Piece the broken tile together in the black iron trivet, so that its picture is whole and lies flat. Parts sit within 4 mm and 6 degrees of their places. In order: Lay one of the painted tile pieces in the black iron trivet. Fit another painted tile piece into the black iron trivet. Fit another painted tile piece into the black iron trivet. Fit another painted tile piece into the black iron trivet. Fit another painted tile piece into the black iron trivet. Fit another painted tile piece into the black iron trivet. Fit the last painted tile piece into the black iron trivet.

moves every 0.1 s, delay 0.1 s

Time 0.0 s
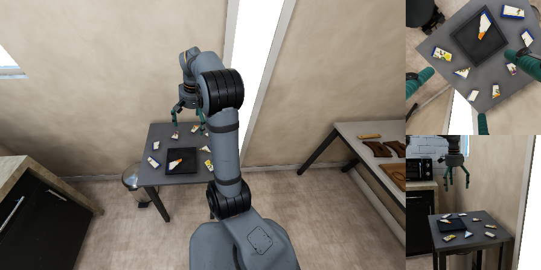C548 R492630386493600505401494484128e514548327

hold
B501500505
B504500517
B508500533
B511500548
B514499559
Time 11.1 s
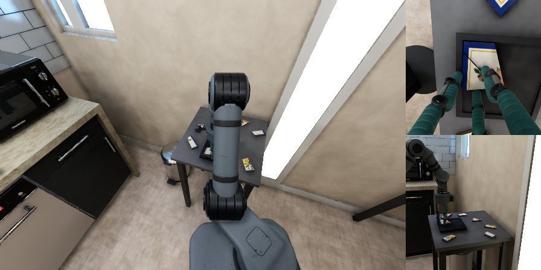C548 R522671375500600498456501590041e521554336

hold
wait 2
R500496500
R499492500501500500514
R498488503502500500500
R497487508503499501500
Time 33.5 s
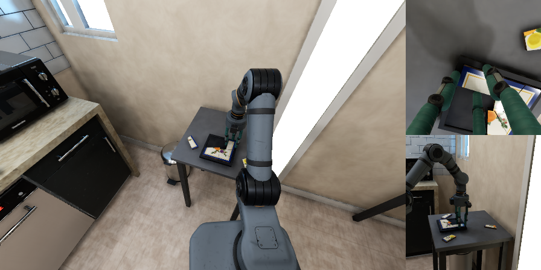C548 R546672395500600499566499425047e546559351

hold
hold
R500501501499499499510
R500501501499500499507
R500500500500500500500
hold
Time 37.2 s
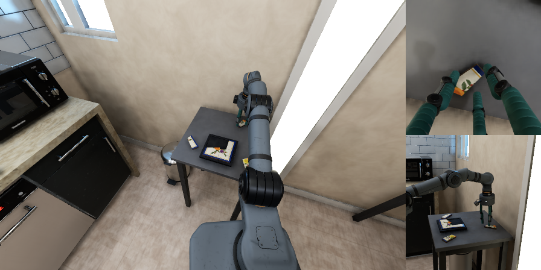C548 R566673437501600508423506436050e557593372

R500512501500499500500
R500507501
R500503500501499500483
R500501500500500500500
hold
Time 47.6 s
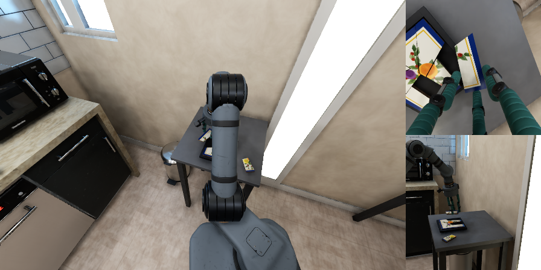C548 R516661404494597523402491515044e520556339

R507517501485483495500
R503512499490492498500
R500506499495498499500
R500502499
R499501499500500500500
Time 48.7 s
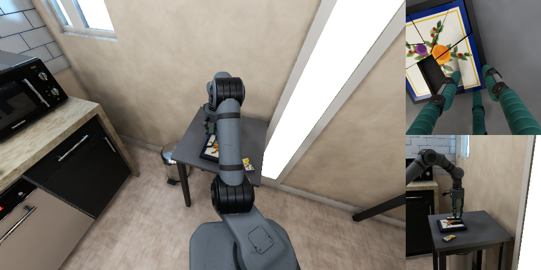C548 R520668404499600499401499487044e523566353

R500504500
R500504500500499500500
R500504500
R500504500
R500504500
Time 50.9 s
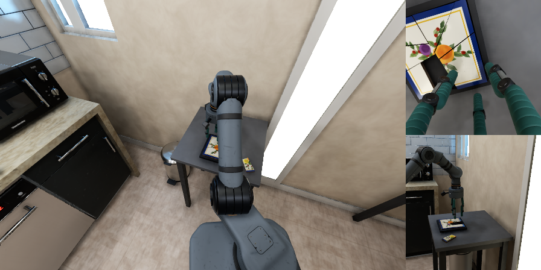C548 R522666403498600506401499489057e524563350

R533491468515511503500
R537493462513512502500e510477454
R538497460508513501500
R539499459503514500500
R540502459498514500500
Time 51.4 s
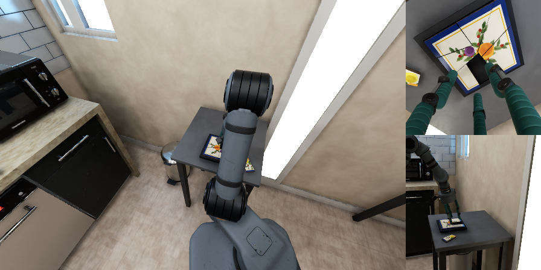C548 R540662384499596529401495511057e530549326

R540504459494513501500
R538509459489513502500
R536514460485512502500
R529517468483509502500
R520517478484507502500
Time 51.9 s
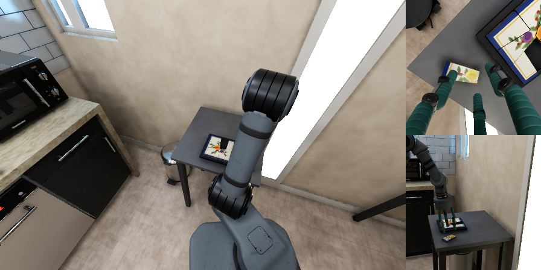C548 R560666363501599515406496534057e539546321

R510514488488504501500
R504509495493501500500
R501504498
R500501500499500500500
hold
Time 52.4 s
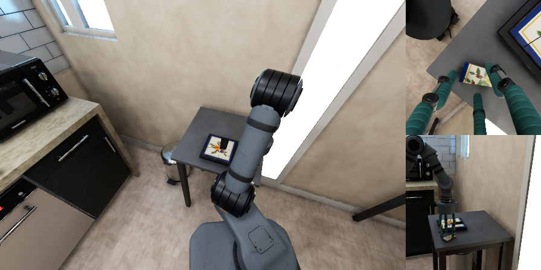C548 R564671358500600500408500539057e546550328

hold
R500505500
R500510500
R500512500
R500511500
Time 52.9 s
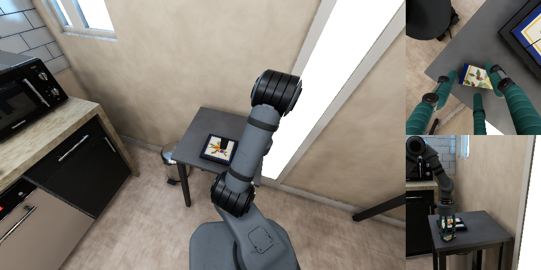C548 R564674358499600499408500539057e546551330

R499507499
R500503500500499500484
R500501500
R500500500500500500500
hold
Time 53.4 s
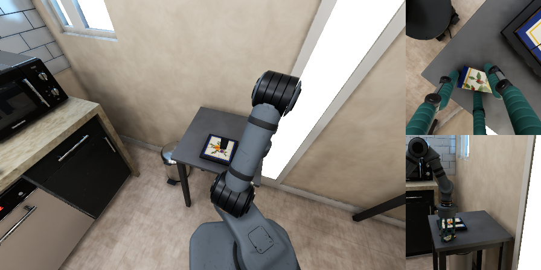C548 R564676358499600499408500538049e548553332

R500500500
hold
R500500500500500500493
R500500500500500500504
hold
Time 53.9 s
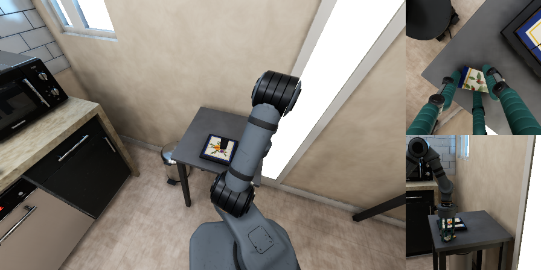C548 R564676358500600499408500539045e548553332

hold
R500492500
R500484500
R500478501502499499500
R499476502504496499500
R495479507506488498500
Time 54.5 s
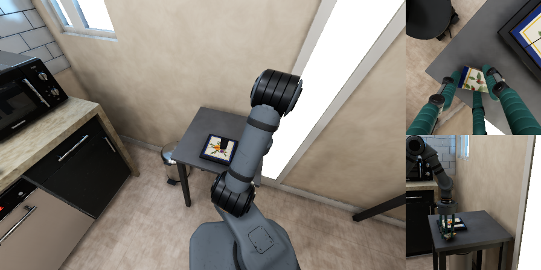C548 R564670358500600501408500538045e545549328

R493484513509479497500
R489490517511470495500
R487492521511463494500
R486494522508460492500
R487497522505460492500
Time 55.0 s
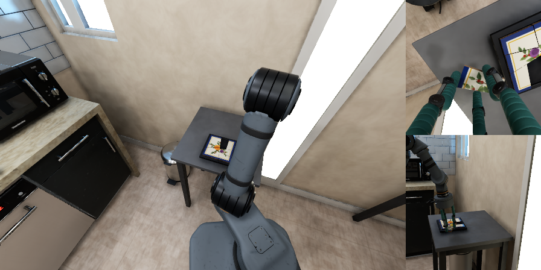C548 R559663366503598518400504495045e539545319

R486499522502460492500
R486499522501460492500
R485499521500460491500
R485499521500460491500
R485500521500460491500
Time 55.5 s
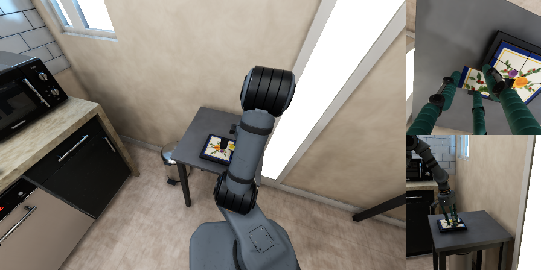C548 R552662377502597524433519428045e537545323

R486500521500460492500e497505513
R486499522500460492500e497505513
R485500521500460491500e499505513
R485501521498460491500
R486503520496461492500
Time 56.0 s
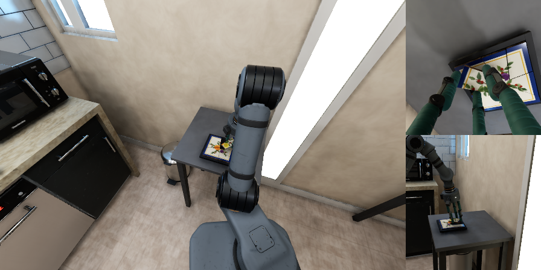C548 R544662389500597523504523403045e536548331

R487507519492462494500
R488510516490466495500
R492511511489476497500
R495511506490486499500
R497509502493493500500
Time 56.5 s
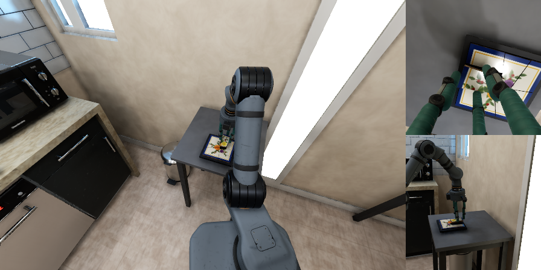C548 R537665398500600507563505423045e537556346

R499506500497498500500
hold
hold
R500499500500500500500
hold
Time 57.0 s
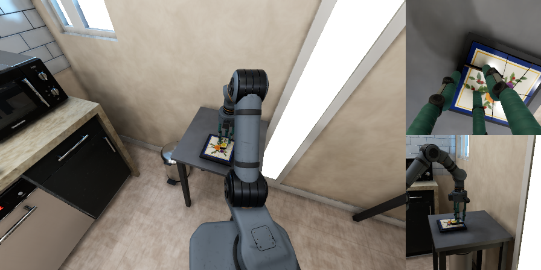C548 R537668398500600500568500426045e537559351

hold
R500502500
R500503500
R500504500499500499500
R500504500
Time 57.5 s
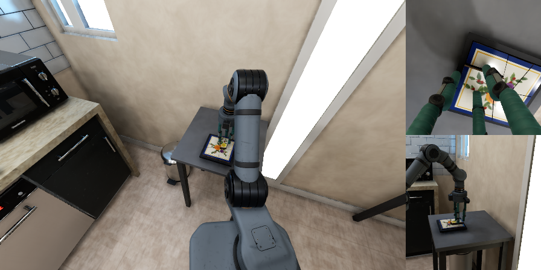C548 R537669398500600500568500427045e537560351

R500505500500500500500
R500505500
hold
R500501500
R500501500
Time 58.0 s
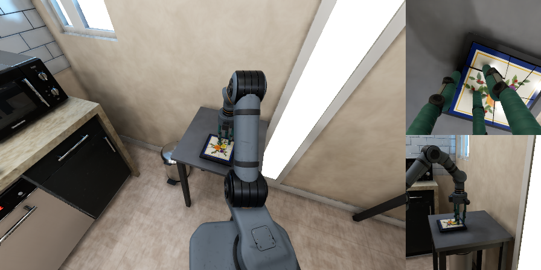C548 R537671398500600500568500427045e537561352

hold
hold
R500500500500500500510
R500500500500500500506
hold
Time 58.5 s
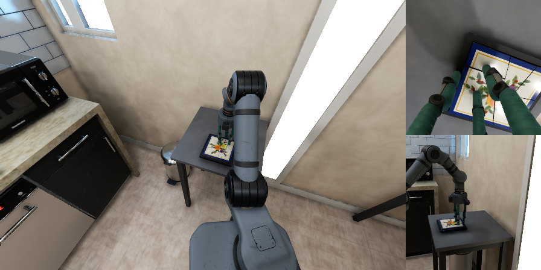C548 R537671398500600500568500427046e537561352

hold
hold
hold
R500493500
R500485500500500500540
R500478498501500500540
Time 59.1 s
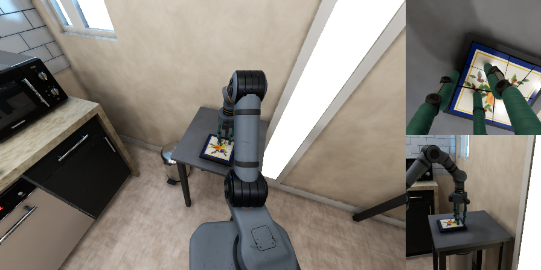C548 R537669398500600500568500427051e537560352

R501474494502500500540
R503470487504500501540
R504467481506500501540
R506464474507500501540
R505464471508500501540
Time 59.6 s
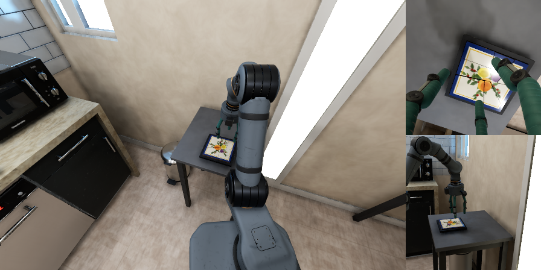C548 R538654392499600508568506427089e537551339

R505467473508500501535e498481447
R505473477506500501500
R503483485504500501500
R502492492
R501497498
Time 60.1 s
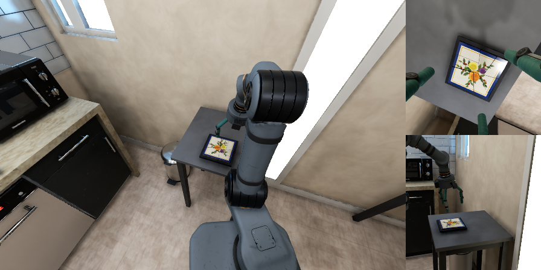C548 R540640380497598521568517428128e537542313

hold
hold
R500500499500500500500
hold
hold
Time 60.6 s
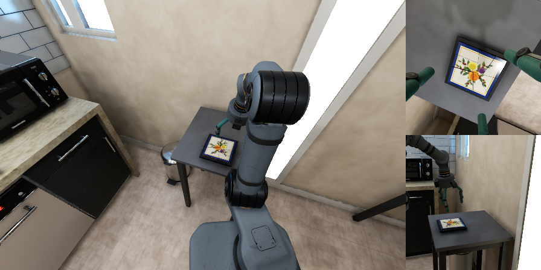C548 R540639380497598520568517428128e537542312

hold
hold
hold
hold
hold
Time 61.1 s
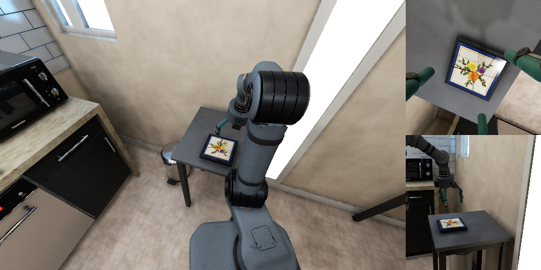C548 R540639380497598520568517428128e537542312

hold
hold
hold
hold
hold
